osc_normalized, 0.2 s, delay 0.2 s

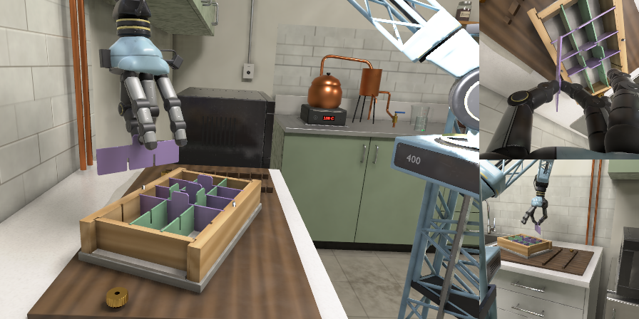R 751 -219 192, -3 9 -100, -28 95 10, 0, tips 0 -10 175, 30 96 176, 0 9 177, -30 99 175. Camera 865 461 331, -42 -87 -26, -90 42 6

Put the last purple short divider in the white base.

[-0.014, 0.121, 0.004, -0.002, 0.000, -0.221, 1.00, 0.000, 0.000, 0.000, 0.000, 0.000, 0.000, 0.000, 0.000, 0.000, 0.000, 0.000, 0.000]
